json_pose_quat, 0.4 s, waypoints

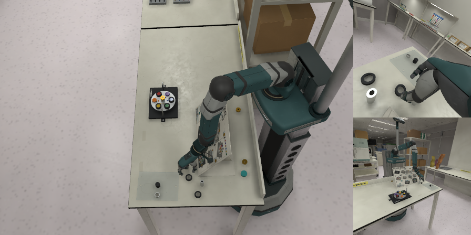R 549 129 961, 2 23 -97, 100 -9 0, 29, tips 15 16 125, 15 77 126, 6 44 74. Base. Camera 718 758 2565, -12 -51 -85, -95 31 -6
{"arm": {"position": [0.549, 0.129, 0.961], "rotation": [0.077, -0.732, -0.671, -0.086], "gripper": 0.029, "thumb": [0.015, 0.016, 0.125], "index": [0.015, 0.077, 0.126], "middle": [0.006, 0.044, 0.074]}, "base": [0.000, 0.000, 0.000]}

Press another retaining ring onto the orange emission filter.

{"arm": {"position": [0.547, 0.136, 0.940], "rotation": [0.077, -0.729, -0.675, -0.085], "thumb": [0.015, 0.016, 0.124], "index": [0.015, 0.077, 0.125]}}
